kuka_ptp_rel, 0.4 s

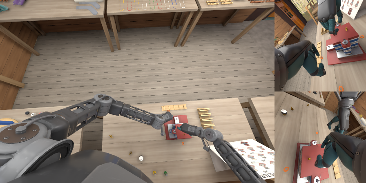R joints 29 67 -73 98 93 -42 -75, 335 -312 172, -3 -15 -99, 0 99 -15, 18, tips 17 24 107, 17 70 107, 7 44 74, -10 40 66. L joints 34 6 -91 79 4 -51 56, 360 -155 155, 0 0 -100, -77 64 0, 18, tips 17 -24 107, 17 -70 108, 6 -43 74, -10 -40 66. Torso joints 738. Base. Camera 208 24 994, 30 15 -94, 44 -90 0

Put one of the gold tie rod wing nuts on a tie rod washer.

R: PTP_REL {A1 -0.13, A2 -0.13, A3 -0.12, A4 0.14, A5 -0.19, A6 0.20, A7 0.24}
L: PTP_REL {A1 -0.13, A2 0.36, A3 -0.08, A4 0.41, A5 -0.08, A6 -0.14, A7 0.06}
L: GRIP(17.9)
SET_base({forward -7.2, left 12.3, turn_left 0.00})
